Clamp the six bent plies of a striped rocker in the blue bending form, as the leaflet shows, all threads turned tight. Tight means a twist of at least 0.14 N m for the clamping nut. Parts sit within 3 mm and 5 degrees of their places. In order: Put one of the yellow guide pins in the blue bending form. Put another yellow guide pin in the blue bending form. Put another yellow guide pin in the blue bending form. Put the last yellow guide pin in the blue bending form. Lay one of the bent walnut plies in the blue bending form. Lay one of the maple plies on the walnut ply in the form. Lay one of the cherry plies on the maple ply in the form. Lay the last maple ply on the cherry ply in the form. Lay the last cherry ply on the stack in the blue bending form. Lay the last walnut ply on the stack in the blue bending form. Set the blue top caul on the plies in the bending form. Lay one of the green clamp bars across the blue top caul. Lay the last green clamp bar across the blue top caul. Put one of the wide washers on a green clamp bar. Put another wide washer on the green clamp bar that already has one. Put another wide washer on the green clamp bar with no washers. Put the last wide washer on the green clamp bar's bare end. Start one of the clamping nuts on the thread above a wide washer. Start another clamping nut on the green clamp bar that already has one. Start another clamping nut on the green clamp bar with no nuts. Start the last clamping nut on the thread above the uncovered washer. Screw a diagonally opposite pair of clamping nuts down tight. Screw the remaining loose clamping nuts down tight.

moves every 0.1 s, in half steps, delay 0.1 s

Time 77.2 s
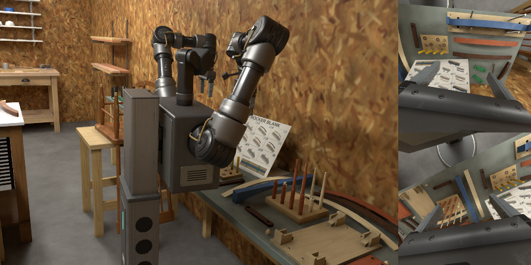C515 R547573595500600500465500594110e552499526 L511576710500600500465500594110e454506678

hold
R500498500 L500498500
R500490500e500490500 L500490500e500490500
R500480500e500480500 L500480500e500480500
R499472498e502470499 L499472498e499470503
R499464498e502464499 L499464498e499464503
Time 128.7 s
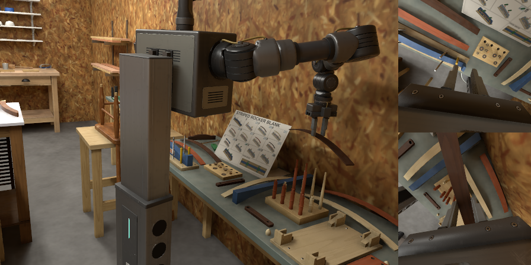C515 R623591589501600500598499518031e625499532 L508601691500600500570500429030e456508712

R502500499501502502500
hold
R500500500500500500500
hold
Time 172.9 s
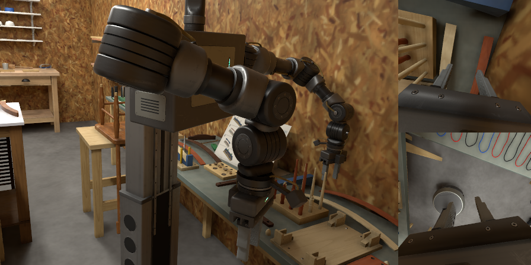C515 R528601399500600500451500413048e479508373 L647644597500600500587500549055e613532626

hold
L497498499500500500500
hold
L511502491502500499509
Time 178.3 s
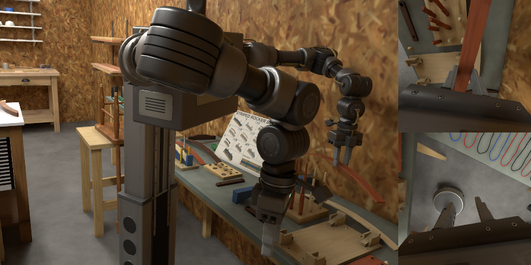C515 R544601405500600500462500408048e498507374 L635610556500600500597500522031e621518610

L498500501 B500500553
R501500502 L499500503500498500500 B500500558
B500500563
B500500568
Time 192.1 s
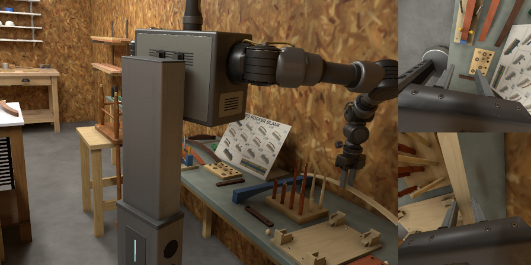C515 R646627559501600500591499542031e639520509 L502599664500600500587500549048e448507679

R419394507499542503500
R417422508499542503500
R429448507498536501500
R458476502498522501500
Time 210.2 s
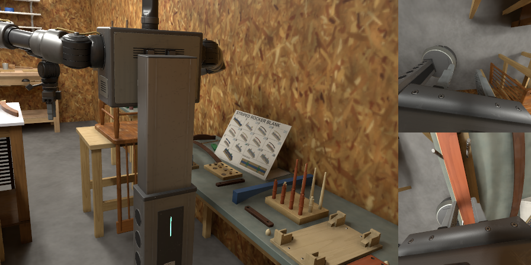C515 R464631723496600507587500550031e519534713 L335599632500600500481500598048e305507586

R500540500
R499538498
R502526495
R505514491
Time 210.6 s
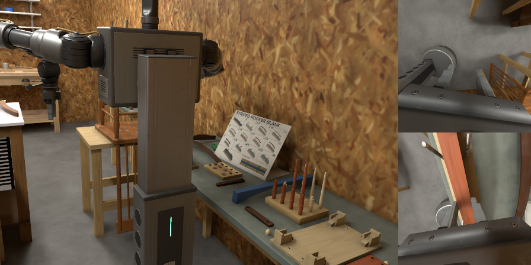C515 R463639723496600507587500550031e518539713 L335599632500600500481500598048e305507586

R506512493497500497500
R503516497494500496500
R500522500489500494500
R498526501489500494500
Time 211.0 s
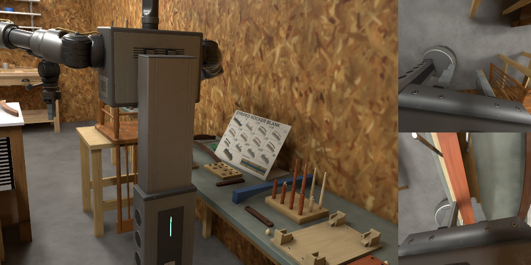C515 R464642722498600504587500550031e516540713 L335599632500600500481500598048e305507586

R498518501
R499506498497500499500
R502498499
hold
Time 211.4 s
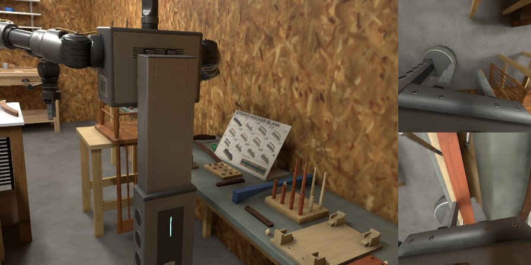C515 R464645723500600500587500550031e513542712 L335599632500600500481500598048e305507586

hold
R499500498499500498524
hold
hold
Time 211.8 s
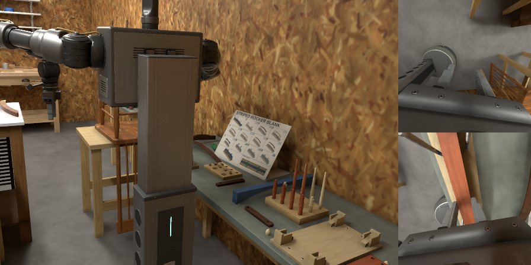C515 R464645723501600500587500550042e513542712 L335599632500600500481500598048e305507586

hold
R500484500
R500456500
R506440515
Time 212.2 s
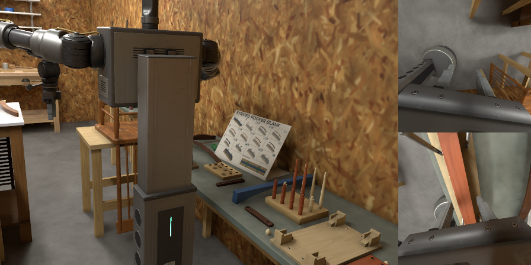C515 R464643723501600500587499550055e514539713 L335599632500600500481500598048e305507586

R516442539
R528448569
R538450599
R544450614
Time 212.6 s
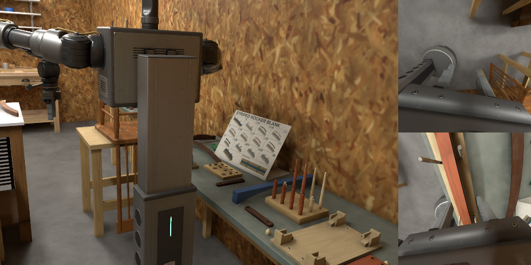C515 R468631733501600500587499550055e517532714 L335599632500600500481500598048e305507586

R545450618
R545448618
R544450618
R538456605e421482502
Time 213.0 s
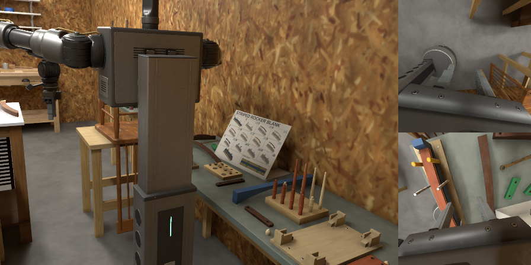C515 R477620758500600499587500550055e510526715 L335599632500600500481500598048e305507586

R533464586e408498496
R520472559503500501500
R507486527
hold
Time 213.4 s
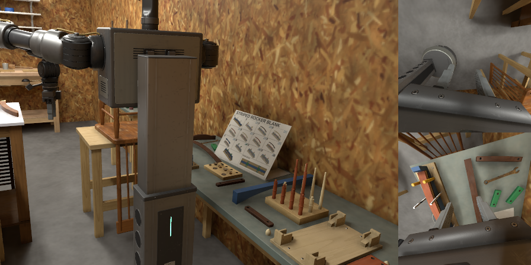C515 R483613774499600499587501550055e495527715 L335599632500600500481500598048e305507586

hold
hold
R511522491500500500488
R523544482
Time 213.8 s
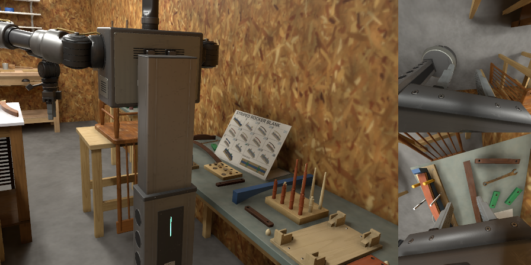C515 R483614774500600500587500550055e497527715 L335599632500600500481500598048e305507586

R536566472
R543576468502500499500
R546582464
R544584465500498500500
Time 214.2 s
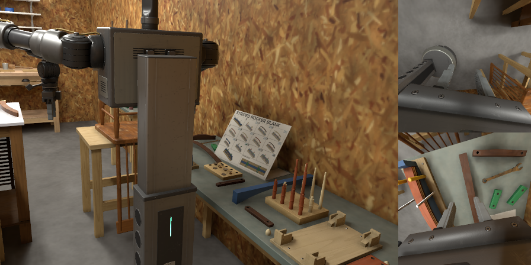C515 R491628768500600500587500550043e511533714 L335599632500600500481500598048e305507586

R542584466
R539584467
R529584471
R521580477
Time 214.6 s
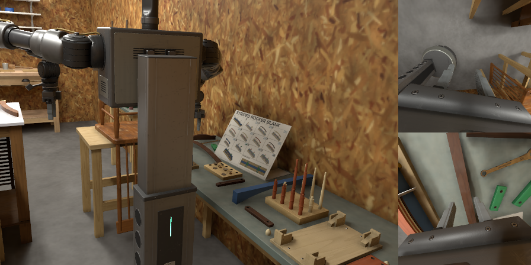C515 R499646761500600500586500550043e517544712 L335599632500600500481500598048e305507586

R514566477
R511546480
R506524489
R503508497
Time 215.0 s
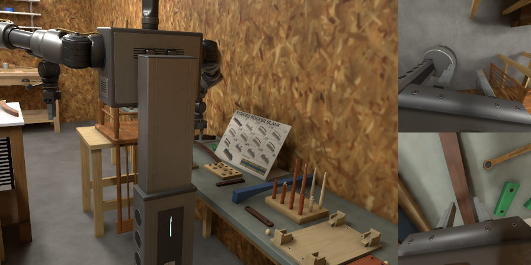C515 R502659756500600500586500550043e517551709 L335599632500600500481500598048e305507586

hold
hold
hold
R500500500500500500460
R499500498500500500460
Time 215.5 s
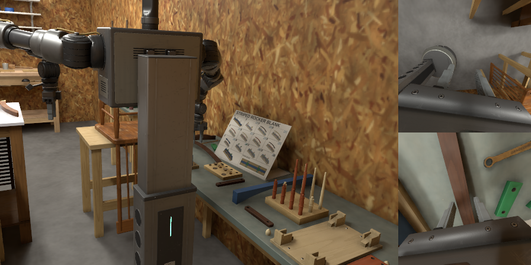C515 R502659756500600500586500550043e517551709 L335599632500600500481500598048e305507586

R499500498500500500460
R500498500500500500460
hold
hold
R500482500
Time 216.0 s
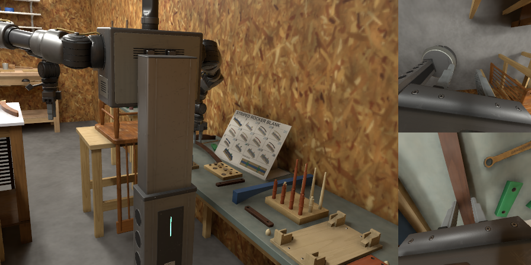C515 R502659756500600500586500550030e517551709 L335599632500600500481500598048e305507586

R500450500
R494420496
R480404487
R458402476
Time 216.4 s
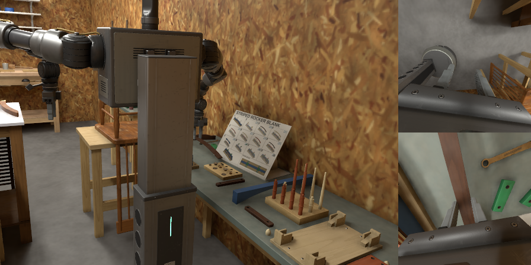C515 R501647756500600500586500550030e526539711 L335599632500600500481500598048e305507586

R431412463
R413422451
R403430446e480460508
R414446453e468470511
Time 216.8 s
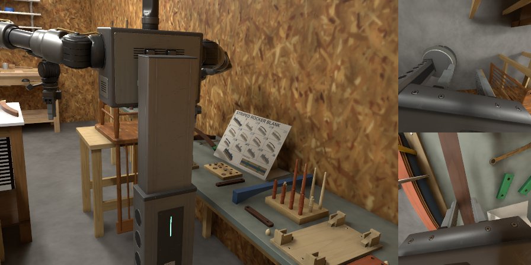C515 R487629748500600501586499550030e526529713 L335599632500600500481500598048e305507586

R436466463e471482508
R463484478498502501500
R484494492
hold
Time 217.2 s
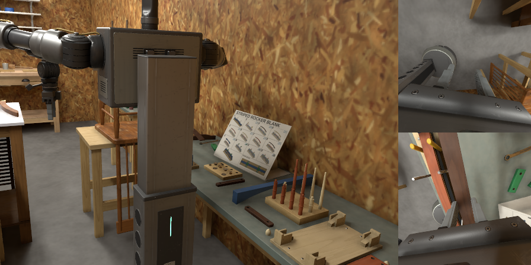C515 R475623741500600500587500550030e522527714 L335599632500600500481500598048e305507586

hold
hold
R489500483503498501500
R477502464
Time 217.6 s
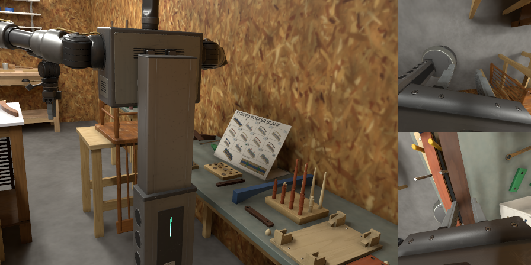C515 R475623741500600500587500550030e522527714 L335599632500600500481500598048e305507586

R466504447505500502500
R460506438505500502500
R462512438506498504500
R465520445
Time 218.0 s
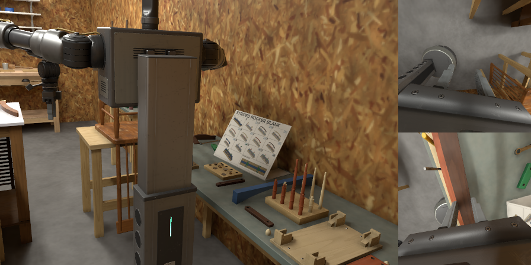C515 R468624730498600504586499550030e522529714 L335599632500600500481500598048e305507586

R476528462503498503500
R489532483
R500522496
hold
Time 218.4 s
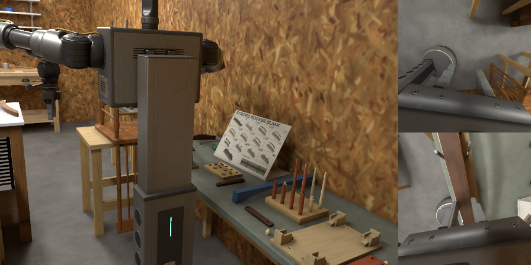C515 R463630723497600506586500551030e520534713 L335599632500600500481500598048e305507586

hold
hold
hold
R498504501500502500500
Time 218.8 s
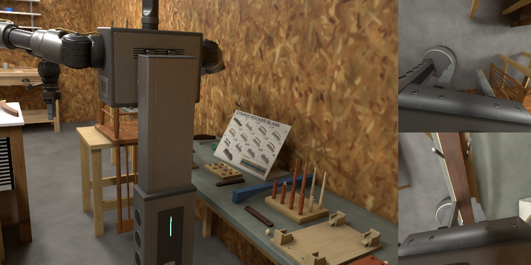C515 R464630723497600506586500551030e520534713 L335599632500600500481500598048e305507586

R498510501
R500522500
R500530500
R499536498503500501500
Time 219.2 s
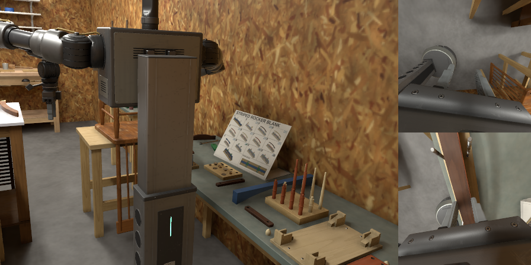C515 R463634723497600506586500551030e519536713 L335599632500600500481500598048e305507586

R501534497
R504524494
R504512494
R504510494500500500500
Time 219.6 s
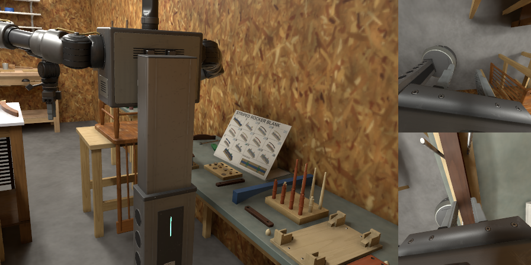C515 R464639722497600506586500551030e519540712 L335599632500600500481500598048e305507586

R501514497497500497500
R499520503494500496500
R498522505491500495500e475504502
R498522505
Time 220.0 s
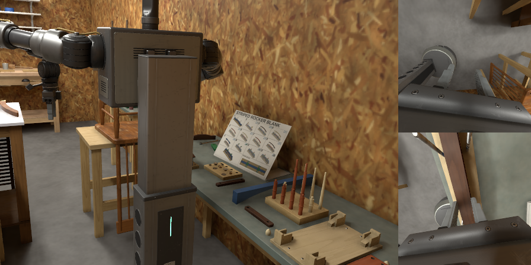C515 R464641722498600504586500551030e516540713 L335599632500600500481500598048e305507586

hold
hold
hold
hold
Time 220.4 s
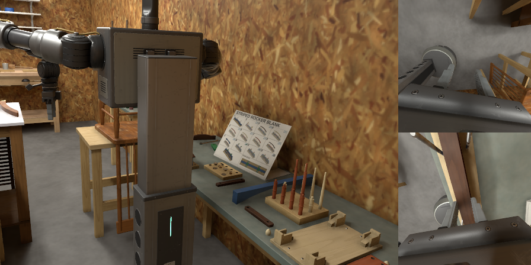C515 R464641722500600501586499551030e514540713 L336599632500600500481500598048e305507586

R500514504
R499506503500502500500
R499496503
R501490502501504502500
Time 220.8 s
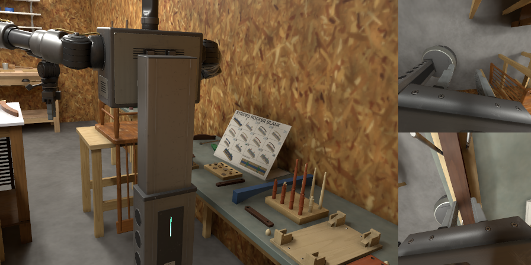C515 R464641722500600501586499550030e515540713 L335599632500600500481500598048e305507586

R500488500
R501492497500500500500
hold
hold
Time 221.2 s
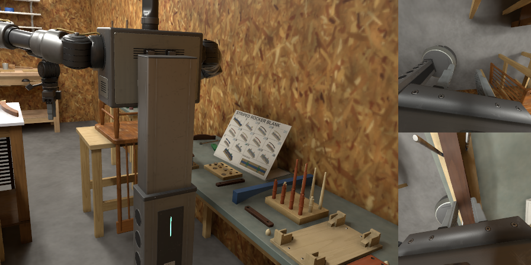C515 R464640722500600502587500549030e515539713 L335599632500600500481500598048e305507586

hold
hold
R493500509497500499500
R487500520495500498500
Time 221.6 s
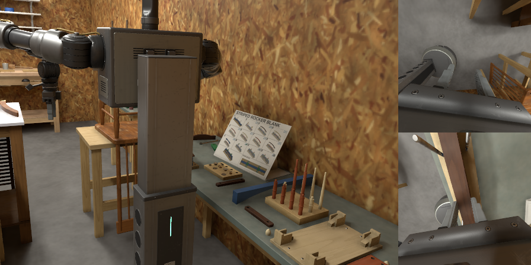C515 R463640723500600501587500549030e515539713 L335599632500600500481500598048e305507586

R483500528495500498500
R483502528495500498500
R486504525
R489504520497500499500
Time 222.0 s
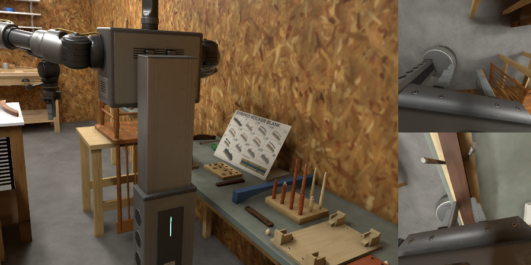C515 R460640729501600497587500549030e508539713 L335599632500600500481500598048e305507586

R492504516
R492504512
R496504506
hold
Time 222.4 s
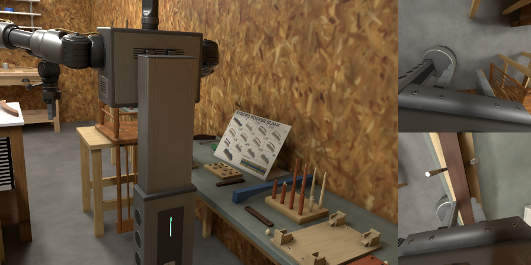C515 R459641731502600496587500549030e505540713 L335599632500600500481500598048e305507586

R499500503
hold
hold
R500510500506502504500
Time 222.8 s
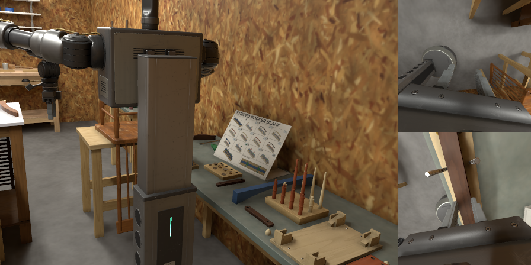C515 R459641731502600496587501550030e505540713 L335599632500600500481500598048e305507586

R501520497511502506500
R502516499
R500506500503500501500
hold
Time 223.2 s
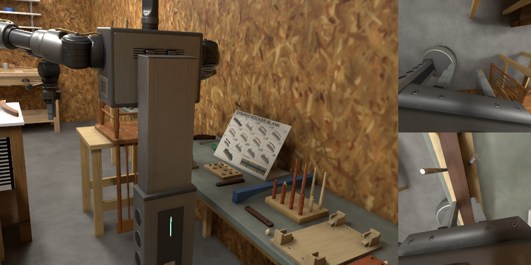C515 R459644731499600501587501549030e508542713 L335599632500600500481500598048e305507586

hold
hold
R498500501500500500524
hold
hold
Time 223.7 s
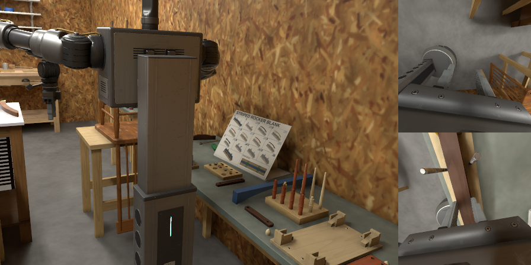C515 R459644731499600502587500549030e508542713 L335599632500600500481500598048e305507586

hold
hold
hold
hold
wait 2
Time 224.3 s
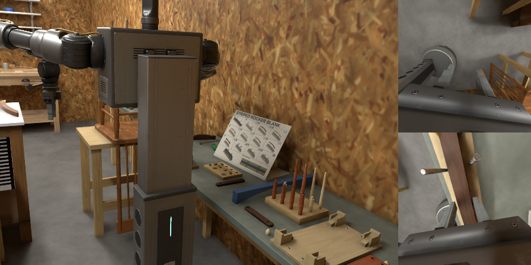C515 R459644731499600502587500549053e508542713 L335599632500600500481500598048e305507586

hold
R502482499
R502452499
R506420489
